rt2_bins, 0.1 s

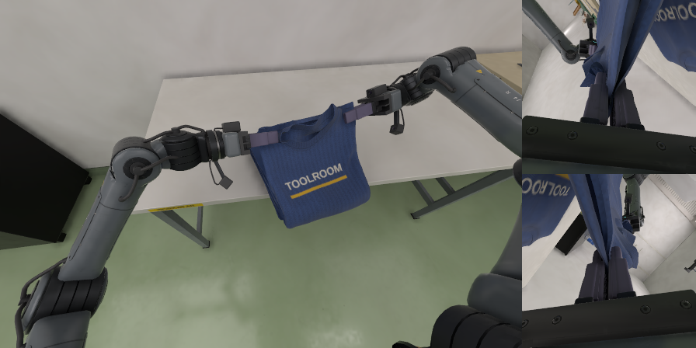R 491 -394 1001, 4 99 -17, -76 14 63, 8. L 500 -171 1003, -4 -99 -17, 77 8 -64, 10. Base. Head -23 57. Camera 224 -27 1317, 50 -21 -84, -39 -92 0

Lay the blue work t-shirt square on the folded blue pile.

0 133 128 123 127 135 127 241 133 128 123 129 135 130 240 128 128 128 128 128
